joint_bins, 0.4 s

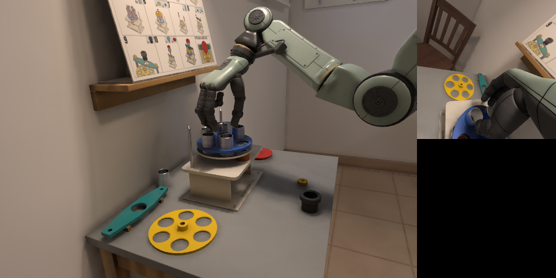R joints 38 26 98 38 -107 -55, 576 -231 210, 0 3 -100, 83 56 2, 40, tips 19 26 148, 31 85 150, 8 86 150, -13 48 76. Torso joints 657. Camera 500 439 397, 17 -93 -32, -99 -15 -6

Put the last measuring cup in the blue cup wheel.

122 117 152 100 158 205 92 128 128 128 128 128 128 128 128 128 128 128 129 128
